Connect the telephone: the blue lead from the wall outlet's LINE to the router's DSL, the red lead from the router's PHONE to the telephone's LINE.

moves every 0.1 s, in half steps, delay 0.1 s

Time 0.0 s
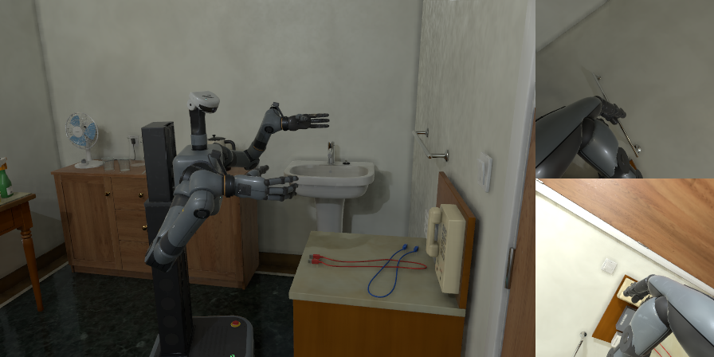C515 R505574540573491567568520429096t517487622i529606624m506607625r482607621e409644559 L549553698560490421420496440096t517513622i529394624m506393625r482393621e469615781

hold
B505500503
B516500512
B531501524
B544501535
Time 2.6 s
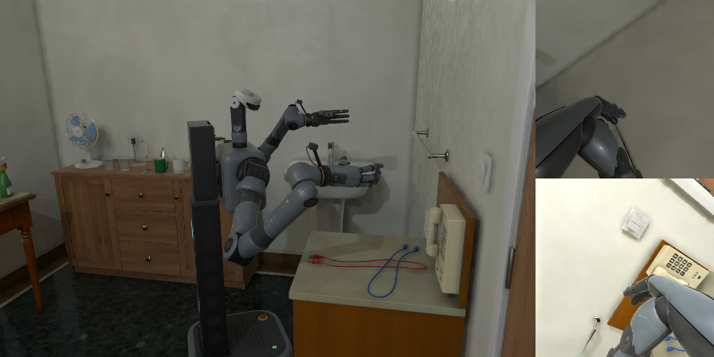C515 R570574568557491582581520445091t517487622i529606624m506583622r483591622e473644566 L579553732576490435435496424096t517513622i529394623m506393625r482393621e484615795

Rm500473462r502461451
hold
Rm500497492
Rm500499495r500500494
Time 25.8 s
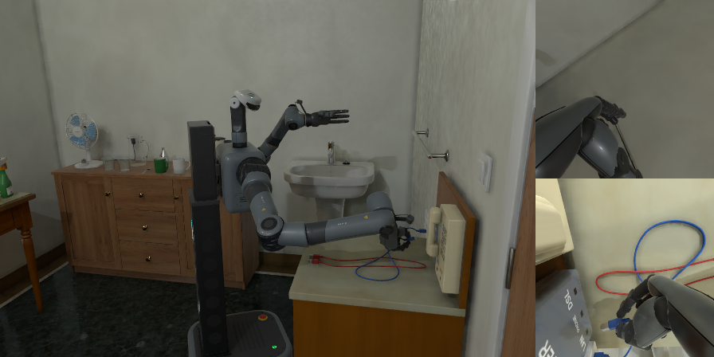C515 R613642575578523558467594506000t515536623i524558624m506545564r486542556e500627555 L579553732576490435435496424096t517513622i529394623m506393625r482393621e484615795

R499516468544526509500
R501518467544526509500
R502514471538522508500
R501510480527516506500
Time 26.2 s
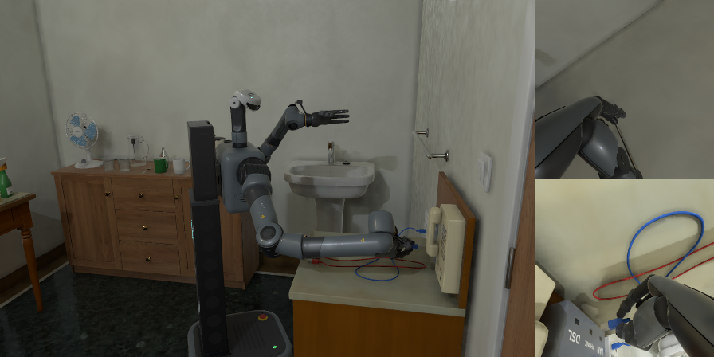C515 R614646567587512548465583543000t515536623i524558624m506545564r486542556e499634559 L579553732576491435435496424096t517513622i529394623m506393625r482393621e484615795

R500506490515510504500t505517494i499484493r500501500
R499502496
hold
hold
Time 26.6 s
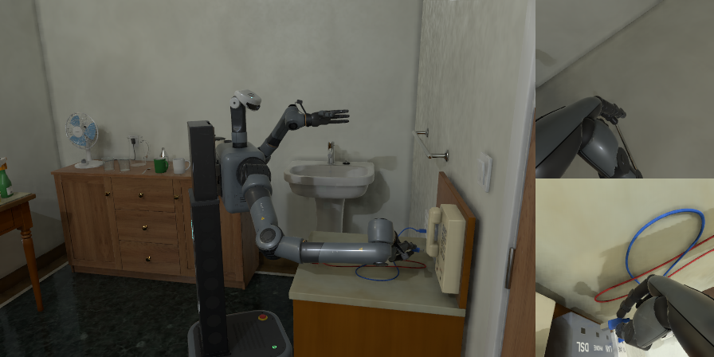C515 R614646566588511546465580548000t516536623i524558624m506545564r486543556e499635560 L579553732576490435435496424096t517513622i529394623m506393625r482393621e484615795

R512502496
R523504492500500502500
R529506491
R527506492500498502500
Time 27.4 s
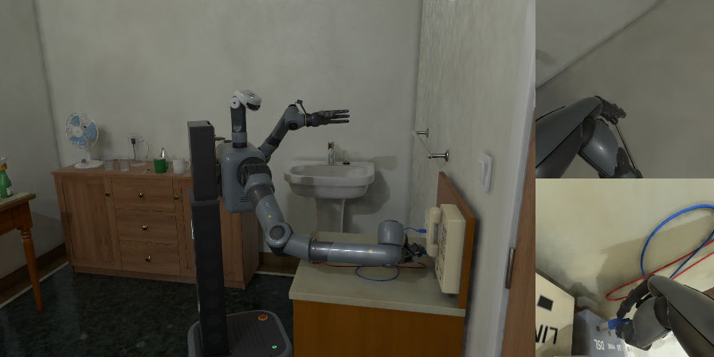C515 R620647565587512547463580548000t516536623i524558624m506545564r486543556e507633561 L579553732576490435435496424096t517513622i529394623m506393625r482393621e484615795

R504500497498502500500
R508502497496502501500
hold
R504500499
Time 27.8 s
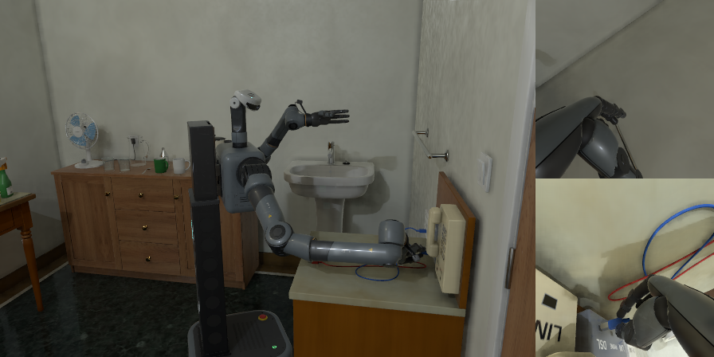C515 R621648564588513546464581547000t516536623i524558624m506545564r486543556e507633560 L579553732576490435435496424096t517513622i529394623m506393625r482393621e484615795

R504500501
R503500506502500500500
R503500504506500499500
R502498500508500497500
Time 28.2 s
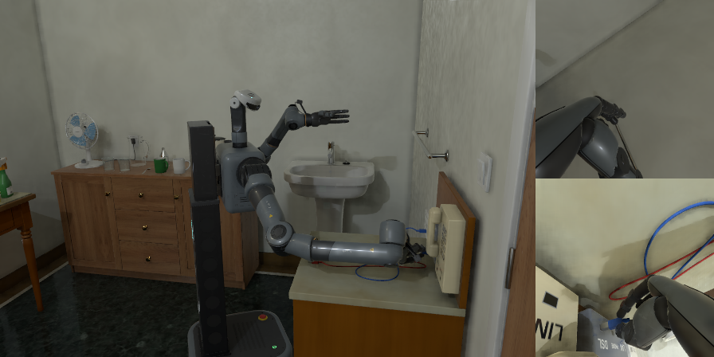C515 R622648565588512546464580548000t516536623i524558624m506545564r486543556e508633561 L579553732576490435435496424096t517513622i529394623m506393625r482393621e484615795

R504498497496500501500
R504500497485500506500
R504500499490500504500
R504500499504500497500
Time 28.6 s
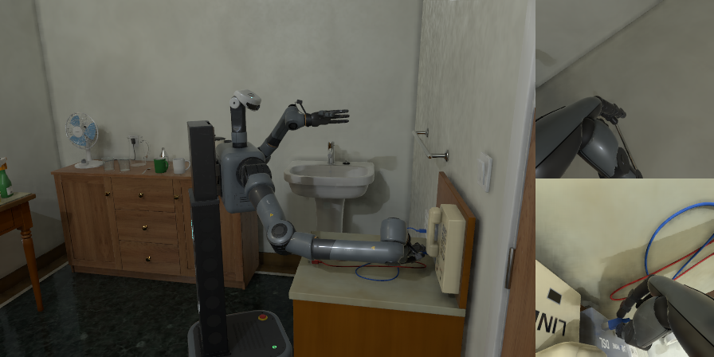C515 R622647564588515546463581544000t516537623i524558624m506545564r486543556e508632560 L579553732576490435435496424096t517513622i529394623m506393625r482393621e484615795

hold
R502500500504500499500
R502500500
hold
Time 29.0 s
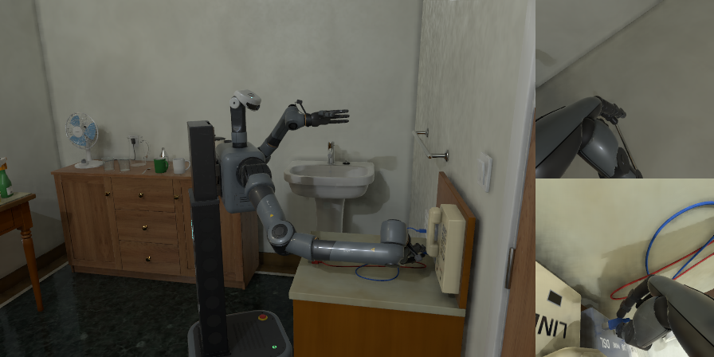C515 R623648564588513546463580547000t515537623i524558624m506545564r486543556e509632561 L579553732576490435435496424096t517513622i529394623m506393625r482393621e484615795

R502500498500496500500t506520493i498480491
R503502491499482496500t507524490i498476488
R505504483501470492500t507524489
R510504486501476494500t507525489i498474487
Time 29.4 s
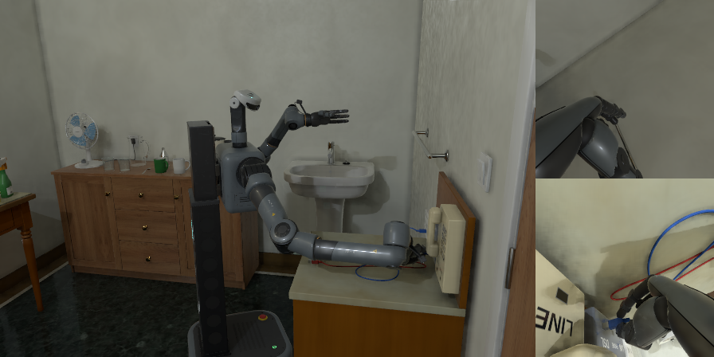C515 R623648563582510556460581543000t515537622i524558624m506545564r486543556e514630562 L579553732576490435435496424096t517513622i529394623m506393625r482393621e484615795

R515500494502490500500
hold
hold
hold
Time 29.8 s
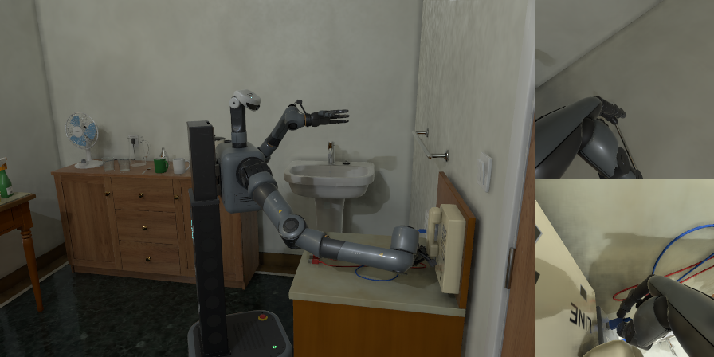C515 R624648562579510560458581541000t515538622i524558624m506545564r486543556e518628563 L579553732576490435435496424096t517513622i529394623m506393625r482393621e484615795

hold
R500500500t505512496i499486495
R496500501500500498500t500499500i500499500
R494502503495500493500i500501500
R492502503488498486500t500501500i500499500
R490502504483498480500t500501500i500500499
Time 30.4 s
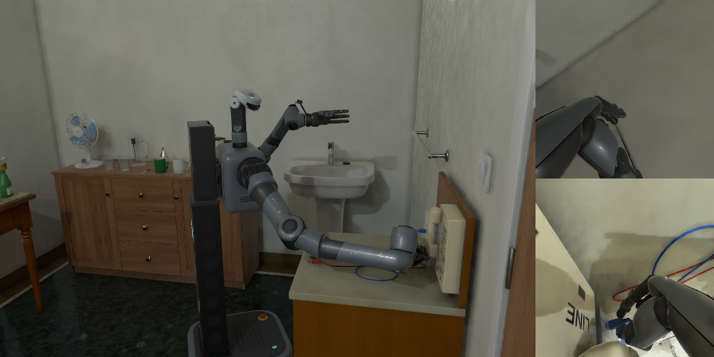C515 R623648563579508560463585538001t514535623i525559625m506545564r486543556e514630562 L579553732576491435435496424096t517513622i529394623m506393625r482393621e484615795

R486500502483498478500t500501499i500501499
R490500500488500488500t500497499i500504499
R496500499495500495500m500500501
Rt501495501i500503501m500499505r500499504
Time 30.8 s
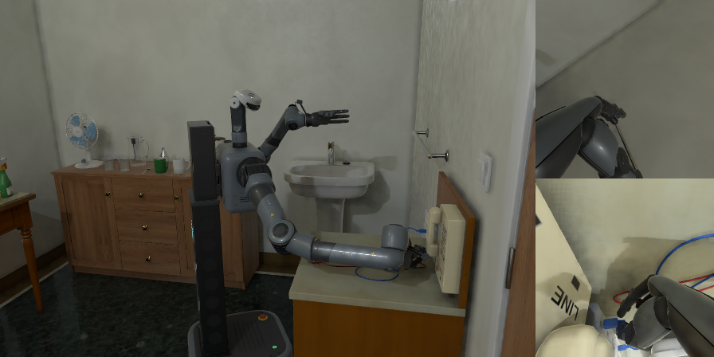C515 R621648563580506560471591530002t514534622i525561624m506545564r486543556e509632560 L579553732576490435435496424096t517513622i529394623m506393625r482393621e484615795

Rt503500501m500499511r500497510
R500500502i500499501
Rt502503501i500497501r500499506
Rt500503500i499496500
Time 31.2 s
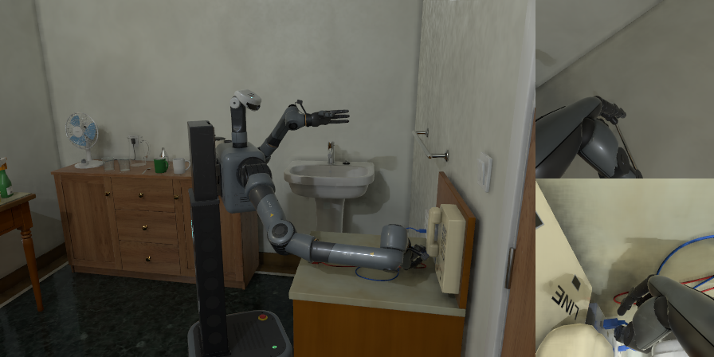C515 R621648563580505560472591530004t517533623i525563625m506544574r487540565e509632560 L579553732576490435435496424096t517513622i529394623m506393625r482393621e484615795

Rt500503501i500495500
Rt500504500i500494500
Rt500499500i499495500
Ri500495500
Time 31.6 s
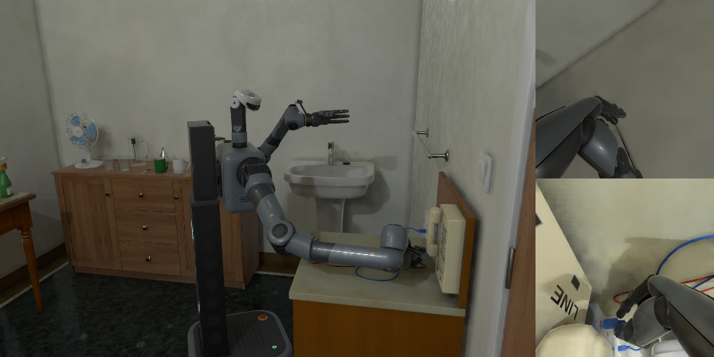C515 R621648563580505560472591530000t517536624i524558626m506544575r487540566e509632560 L579553732576490435435496424096t517513622i529394623m506393625r482393621e484615795

Rt501510497i499491496m500500499r500500499
Rt502519494i499484492m500500497r500500497
Rt502519494i499484492
Rt502510497i499492496m500500497r500500497
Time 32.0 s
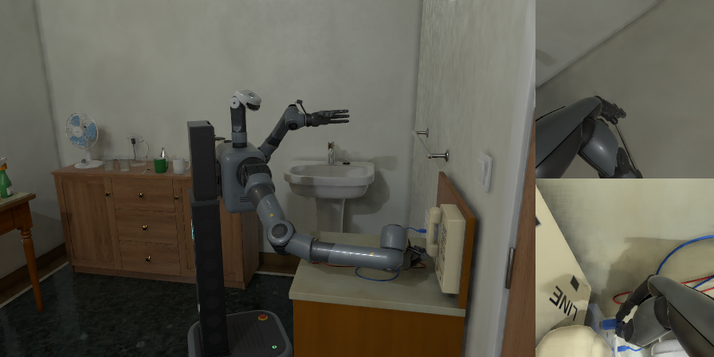C515 R621648563580505560472591530000t516541622i524551623m506544573r487541565e508632560 L579553732576490435435496424096t517513622i529394623m506393625r482393621e484615795

R504498499t501502499i500498499m500500497r500500497
R508498497500500500500t501501500m500500497r500501498
R510498496m500500499
R514500498i500497499m500500501r500500501
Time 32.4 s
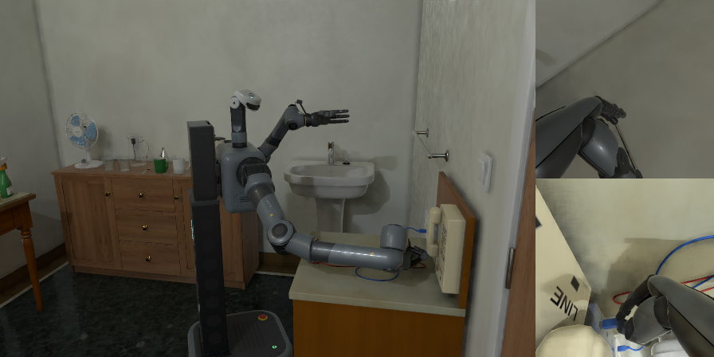C515 R621648562580506560471591530000t517542622i524552623m506544569r487541561e509632560 L579553732576490435435496424096t517513622i529394623m506393625r482393621e484615795

R518500499
R520500501
R520500501
hold
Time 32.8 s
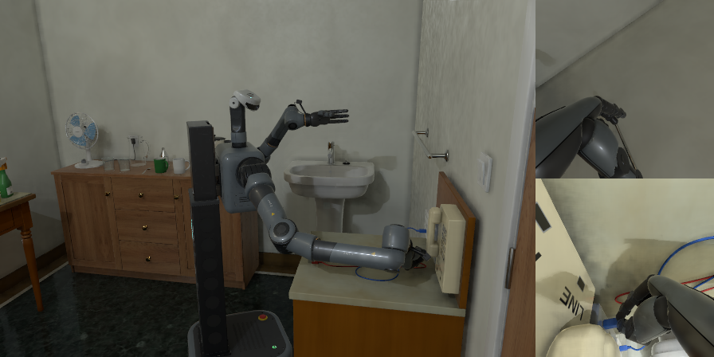C515 R622648562579506560471591530000t516543622i524553624m506544570r487541562e511631561 L579553732576490435435496424096t517513622i529394623m506393625r482393621e484615795

R516500500
hold
hold
R506500499
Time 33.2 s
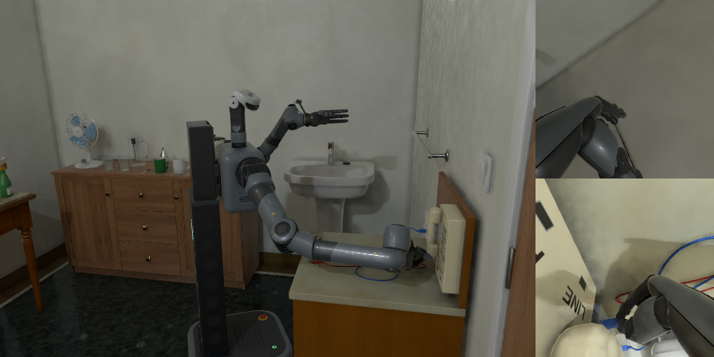C515 R622648562579506560471591530000t516543622i524553624m506544570r487541562e511631561 L578553732576490435435496424096t517513622i529394623m506393625r482393621e484615795

R498500498500500500500
R496500499500500502500
R496500501m500500501r500500501
R496500499t501502499
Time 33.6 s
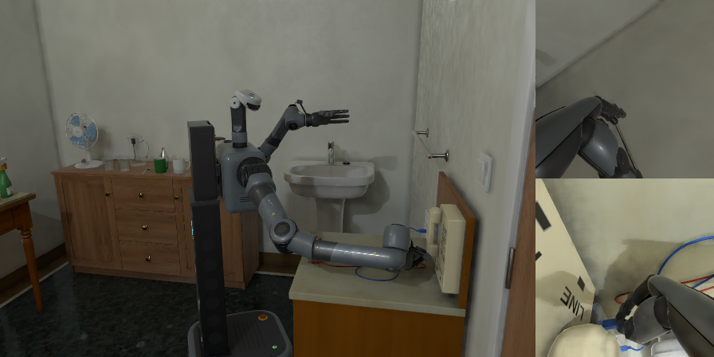C515 R622648562579507560470591530000t517542622i524552623m506544571r487541563e510631560 L579553732576490435435496424096t517513622i529394623m506393625r482393621e484615795

L500500498
Rt501503499i500497499m500500499r500500499
Rm500500498r500500498
Rt500492502i501508502m500500504r500499504
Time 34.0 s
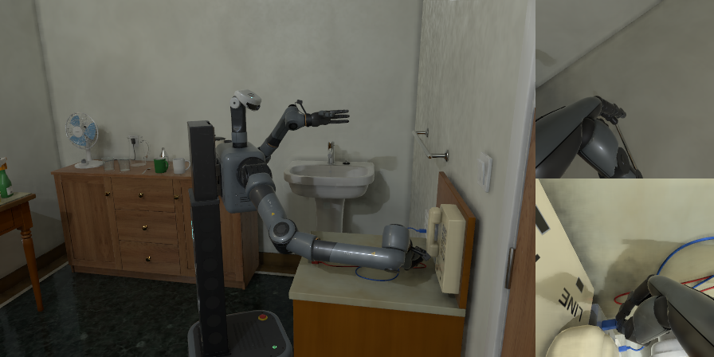C515 R621648561579506560470591530000t517542622i524552623m506544570r487541562e510631560 L579553731576490435435496424096t517513622i529394623m506393625r482393621e484615795

R502500500t500489502i501510502
R504500501t500493501i501506501r500500504
Rt500492500i501507500 L500500502
R502498502t500492500i501508500
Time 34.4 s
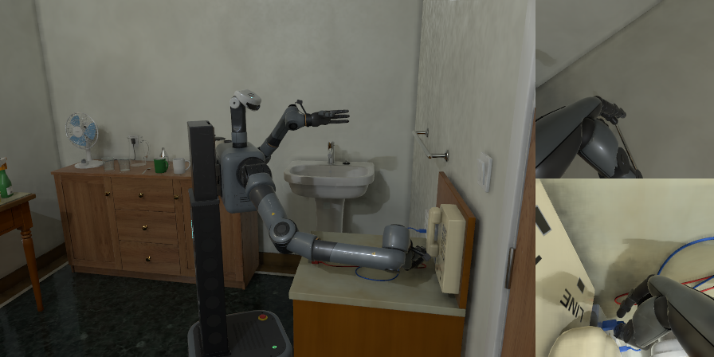C515 R622648562579507560470591530003t517533624i525560625m506544575r487540567e510631560 L579553731576490435435496424096t517513622i529394623m506393625r482393621e484615795

L498500502
hold
R500500500i500501500
R498500498
R487500492
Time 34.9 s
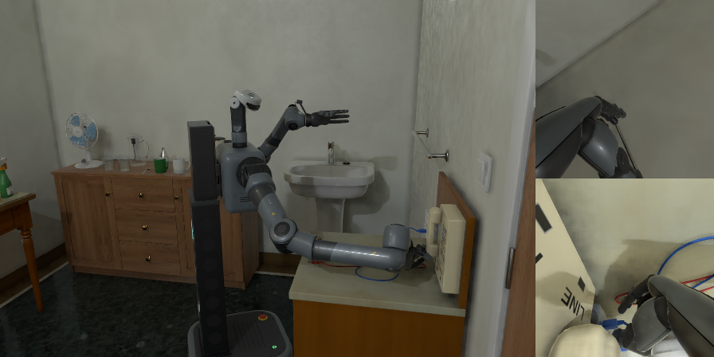C515 R622648562580507560470591530014t517526624i525567625m506544575r487540567e510631560 L579553732576490435435496424096t517513622i529394623m506393625r482393621e484615795

R471496484e477506495
R456492476e464506491
R443486474e451502487
R434468480e441496483
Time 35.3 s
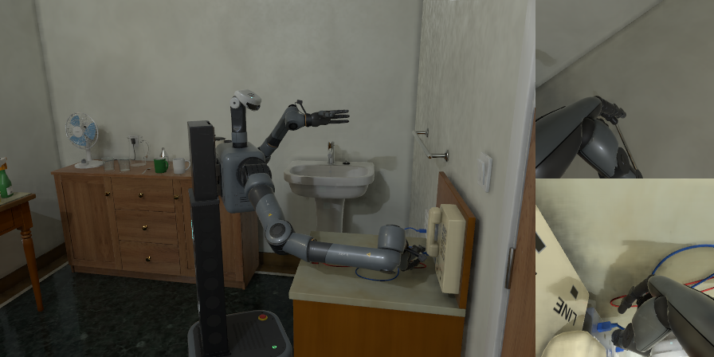C515 R615647558580507560470591530014t517526624i525567625m506544575r487540567e503631558 L579553732576490435435496424096t517513622i529394623m506393625r482393621e484615795

R428448491498500500500t500498500i500502500e435494484
R432442519492502501500
R438444546486504504500t500498500
R444452571483506507500t500495500i500504500
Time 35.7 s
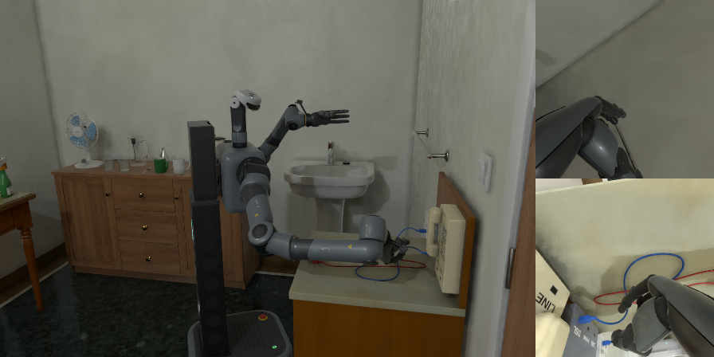C515 R600637558581510558470592526016t517524624i526569625m506544575r487540567e488630555 L579553732576490435435496424096t517513622i529394623m506393625r482393621e484615795

R449456587479506507500t500498500i500502500
R452460594475506508500t500493500i501506500
R452460596475506510500t500498500i500502500
R452460596475506510500t500493500i501506500
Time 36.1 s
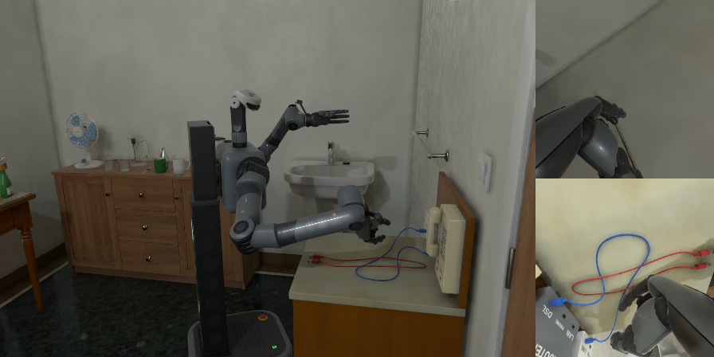C515 R589628576583524550466593512023t517519624i526573625m506544575r487540567e477625553 L579553732576490435435496424096t517513622i529394623m506393625r482393621e484615795

R452458596475506508500t500499500i500501500
R452458596475508508500t500494500i501506500
R454460592477508510500t500499500i500501500
R462468579481506509500t500493500i501507500
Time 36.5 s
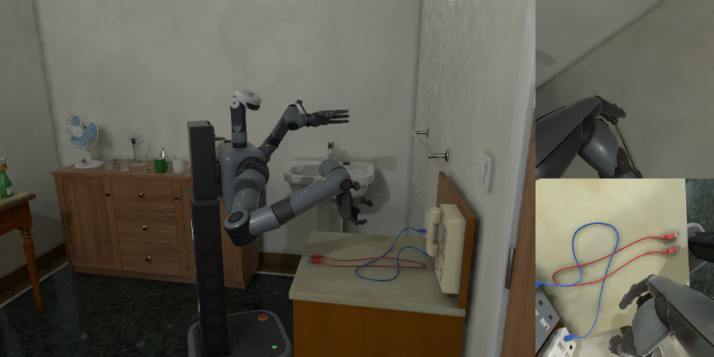C515 R578620596584537539461592497030t517515624i526578625m506544575r487540567e478615549 L579553732576490435435496424096t517513622i529394623m506393625r482393621e484615795

R471476559485504506500t500493500i501507500
R485486533490502504500
hold
hold
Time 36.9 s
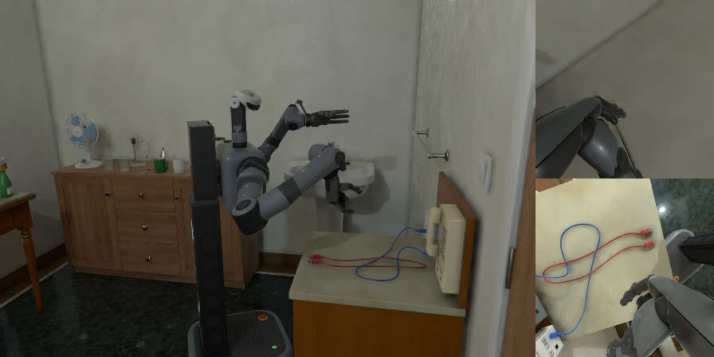C515 R573616607584544532457590489040t517508624i527585625m506544575r487540567e484608548 L579553732576490435435496424096t517513622i529394623m506393625r482393621e484615795

R500500498
R500498500 L500498500
R500490500e500496502 L500490500e500490500
R500476500e500482502 L500476500e500476500
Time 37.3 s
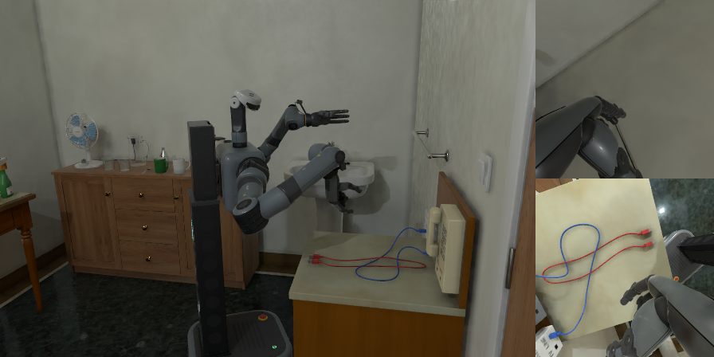C515 R573616607584544533457590490041t517507624i527585625m506544575r487540567e484608548 L579553732576490435435496424096t517513622i529394623m506393625r482393621e484614795

R500460500e500462500 L500460500e500460500
R498450500e502452500 L498448500e502452502
R500444500e504452499 L498442500e506448501
R500450500e502454500 L500450500e504452499
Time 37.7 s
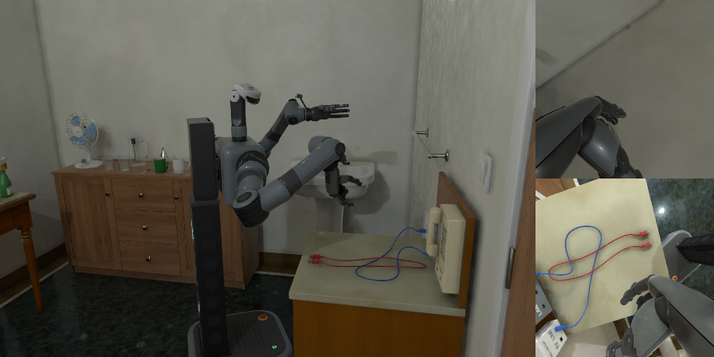C515 R573606607584544533457590490041t517507624i527585625m506544575r487540567e484599548 L579543732576490435435496424096t517513622i529394623m506393625r482393621e485604795

R500454500e500456500 L502456500e500454500
R500458500e498458500 L500460500e498458500
R500468500e494460501 L498468500e494464501
R500484500e494476501 L498484500e494480499
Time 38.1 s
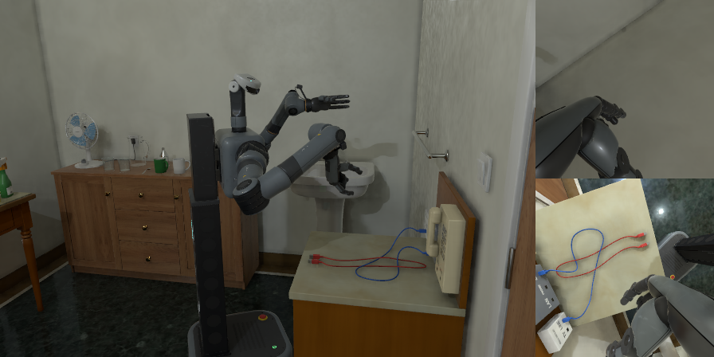C515 R573597607584544533457590490041t517507624i527585625m506544575r487540567e484589548 L579534732576491435435496424096t517513622i529394623m506393625r482393621e484595795

Re498494500 L500496500
hold
hold
hold
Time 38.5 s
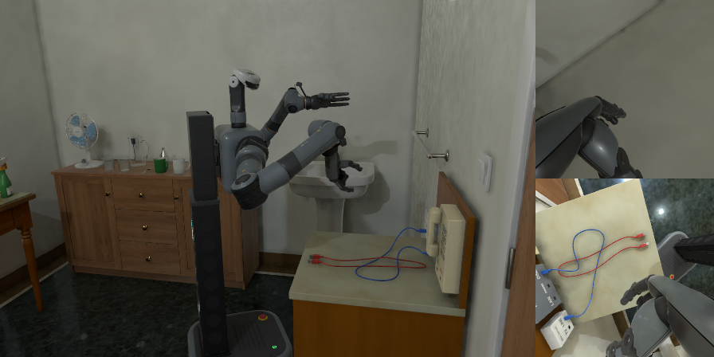C515 R573596607584544533457590490041t517507624i527585625m506544575r487540567e484589548 L579533732576490435435496424096t517513622i529394623m506393625r482393621e484595795

hold
B500500497
B499500493
B498500486
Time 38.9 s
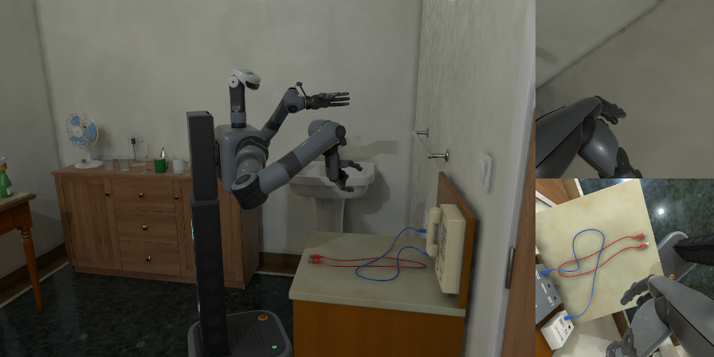C515 R573596606584544532457590490041t517507624i527585625m506544575r487540567e483589548 L579533731575490435435496425096t517513622i529394623m506393625r482393621e485594795

B497500480
B497500474
L500498498 B496500470
B495500464
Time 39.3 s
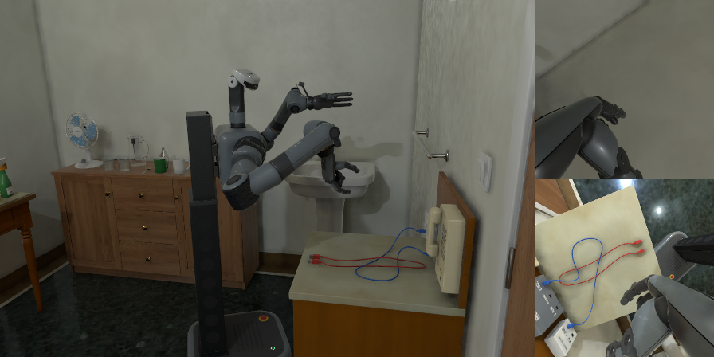C515 R567596598586544527456590493041t517507624i527585625m506544575r487540567e472589546 L582533723571490430430496429096t517513622i529394623m506393625r482393621e493594792

B494500459
R498500498 B494500454
L497498496 B493500449
B493500443
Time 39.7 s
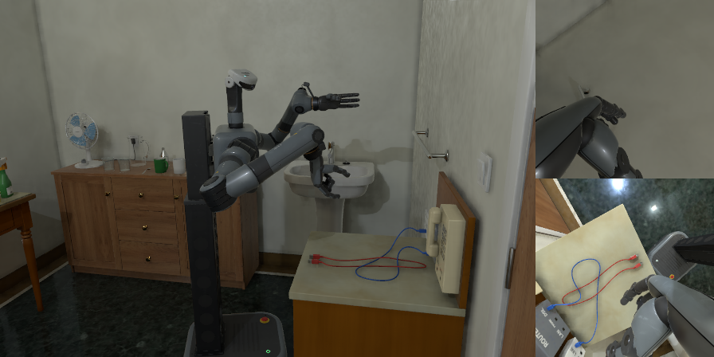C515 R554596584588544515456590498041t517507624i527585625m506544575r487540567e452589544 L585533705561490422421496439096t517513622i529394623m506393625r482393621e506594785

R498498498 B492501439
B492501435
B491501432
B491501429
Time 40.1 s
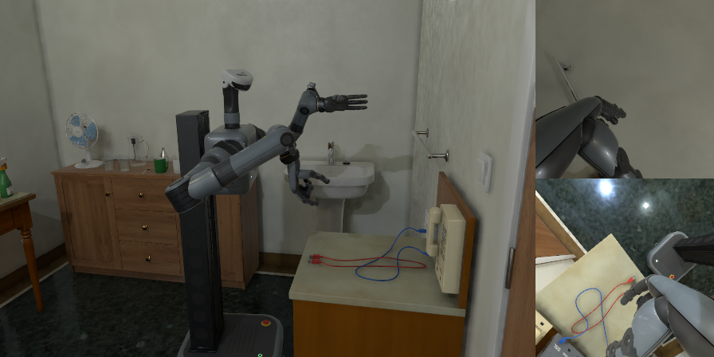C515 R532596566590544498456590507041t517507624i527585625m506544575r487540567e424589547 L586533679545490411411496455096t517513622i529394623m506393625r482393621e524594772

L500500500 B490501425
B490501422
B489501420
B489501418
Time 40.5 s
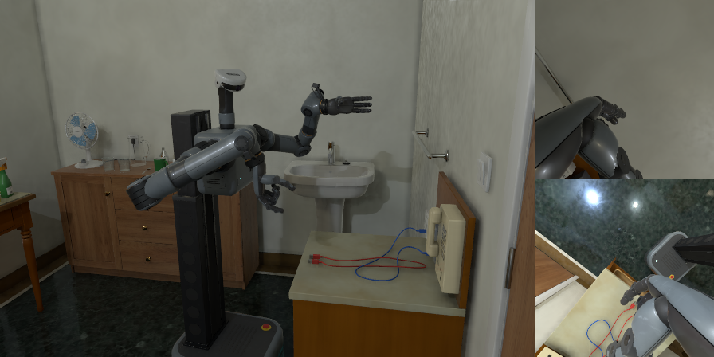C515 R502596550587544478459590517041t517507624i527585625m506544575r487540567e391589557 L580533648524491403403496476096t517513622i529394623m506393625r482393621e542594753

B489501417
B489501415
B489502414
B489502413
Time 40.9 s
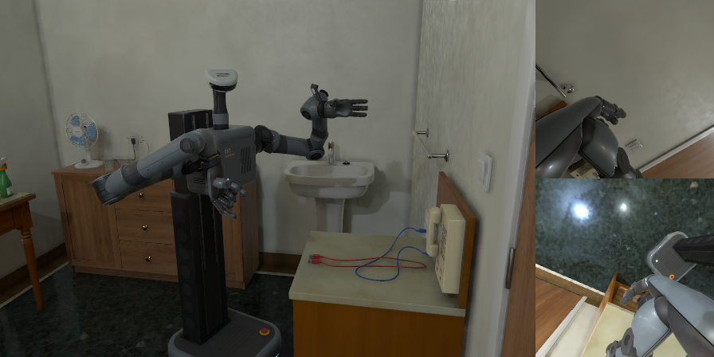C515 R460596541577544454465590528041t517507624i527585625m506544575r487540567e359589576 L563533613496490401400496505096t517513622i529394623m506393625r482393621e555594727

R498500500 B489502414
B489502415
B490502416
B490502418
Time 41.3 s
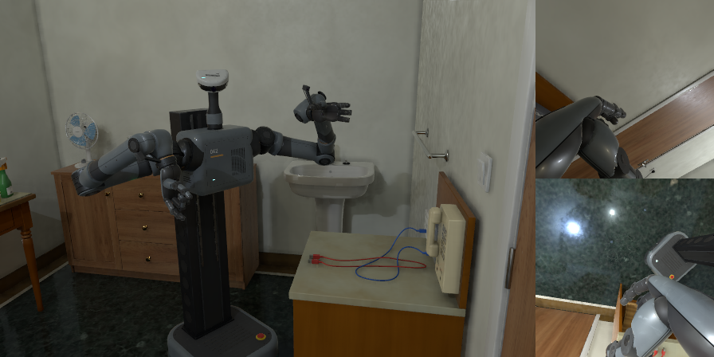C515 R426596543565544438472590535041t517507624i527585625m506544575r487540567e333589603 L543533590473491404404496527096t517513622i529394623m506393625r482393621e561594699

B490502419
B490502421
B490502424
B490502426
